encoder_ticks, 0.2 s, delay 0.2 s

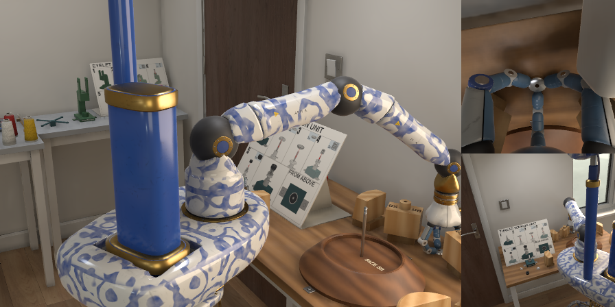R joints 31 71 -25 62 31 52 93, 495 -413 0, 1 -1 -100, -89 -46 -1, 23, tips 0 -21 132, 16 9 133, -17 9 132. Torso joints 585. Base. Camera -877 -745 719, 76 57 -32, 60 -80 0
2399,2857,1760,2755,2401,2640,3107,23,0,-21,132,16,9,133,-17,9,132,585,0,0,2048

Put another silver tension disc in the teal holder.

2398,2848,1758,2762,2400,2643,3106,8,0,-19,131,11,6,130,-12,8,129,584,0,0,2048
